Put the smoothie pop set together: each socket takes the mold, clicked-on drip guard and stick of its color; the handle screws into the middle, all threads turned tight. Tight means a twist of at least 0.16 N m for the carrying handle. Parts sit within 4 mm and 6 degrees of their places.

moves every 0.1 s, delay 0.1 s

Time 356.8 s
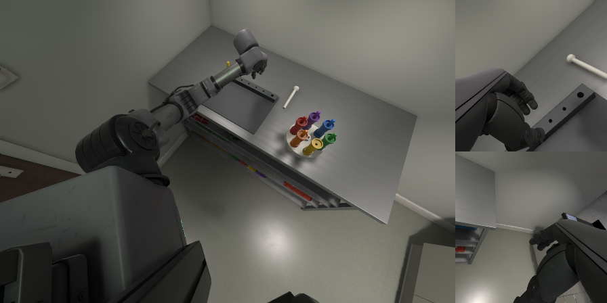C569 R613598167500600500594500535096t515488623i526605624m505606625r484606622l460602603e533526102 L538647408500600501434501425030t515476624i522431625m505431626r489460566l473462559e459618341 E569569

L465505539500492500500
L465504539500492500500
L465504538500493501500
L464505539500493501500
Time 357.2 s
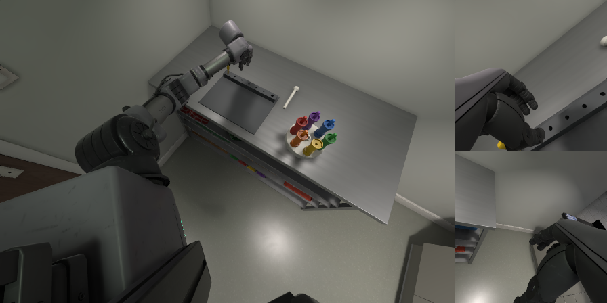C569 R613598167500600500594500535096t515488623i526605624m505606625r484606622l460602603e533526102 L523649425500600500444500417030t515476624i522431625m505431626r489460566l473462559e455611346 E569569

L466504537501494500500
L470504533501495500500
L478507524
L489508513501498500500
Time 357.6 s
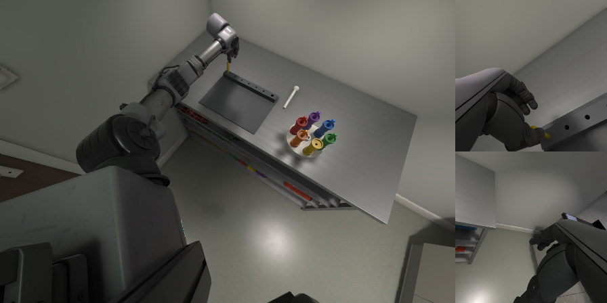C569 R613598167500600500594500535096t515488623i526605624m505606625r484606622l460602603e533526102 L509651441500600500451500413030t515476624i522431625m505431626r489460566l473462559e459606348 E569569

L496506505
hold
hold
hold
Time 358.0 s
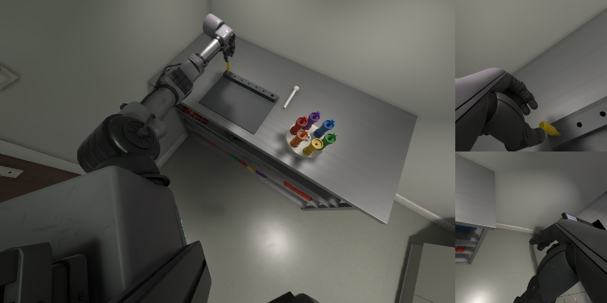C569 R613598167500600500594500535096t515488623i526605624m505606625r484606622l460602603e533526102 L507653443500600501452501412030t515476624i522431625m505431626r489460566l473462559e460606348 E569569

L500506499
L500513499499500500500
L500518499
L501519500t500498500i500501500m500503500
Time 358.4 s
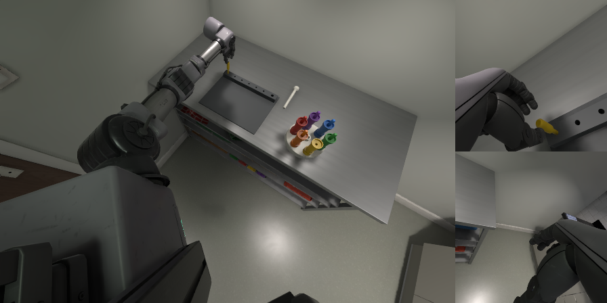C569 R613598167500600500594500535096t515488623i526605624m505606625r484606622l460602603e533526102 L508657443500600500452500412030t515476624i522431625m505431626r489460566l473462559e462607348 E569569

L500517500t500494500i500504500m500506500
L500512500
L500506500t500495500i500504500m500506499
Lt500496500i500504500m500506499
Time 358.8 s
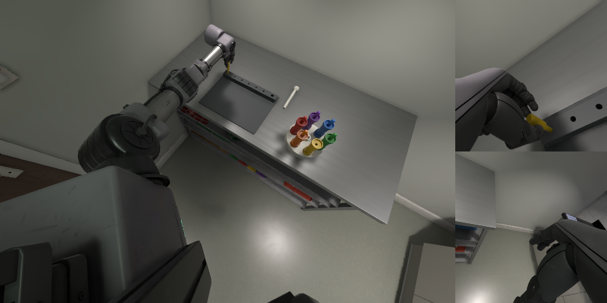C569 R613598167500600500594500535096t515488623i526605624m505606625r484606622l460602603e533526102 L508663443500600500452500412019t515470624i522435625m505437626r489460566l473462559e465608347 E569569

L499500501500500501500t500496500i500504500m500505500
Lt500496500i500504500m500504500
L500500500t500501500i500504500m500499500
Lt500501500i500504500m500499500
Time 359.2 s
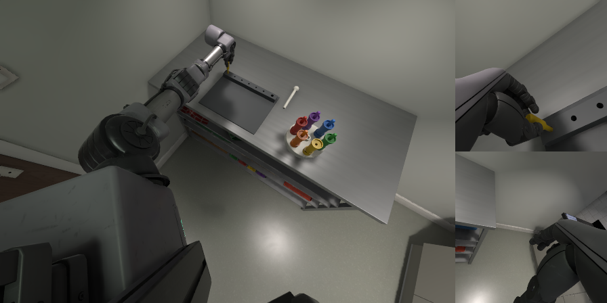C569 R613598167500600500594500535096t515488623i526605624m505606625r484606622l460602603e533526102 L507663443499600500452499412012t515468625i522440625m505441626r489460566l473462559e465608347 E569569

Li500504500
Li500504500
Li500505500
Li500505500
